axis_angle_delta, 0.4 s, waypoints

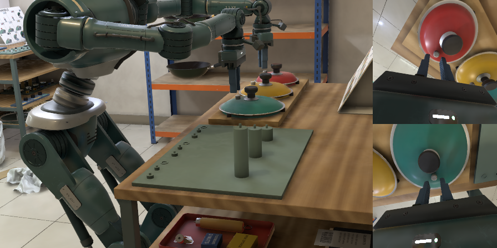R 411 158 90, 1 0 -100, 2 -100 0, 26. L 407 548 90, 0 0 -100, 51 -86 0, 26. Base. Camera 883 -1448 461, -36 89 -28, 93 35 -6

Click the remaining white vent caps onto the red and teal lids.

right position: -6.2 0.1 4.8; gripper: 6.0
left position: -6.3 0.0 5.1; gripper: 6.0
base: 0.0 0.0 0.0
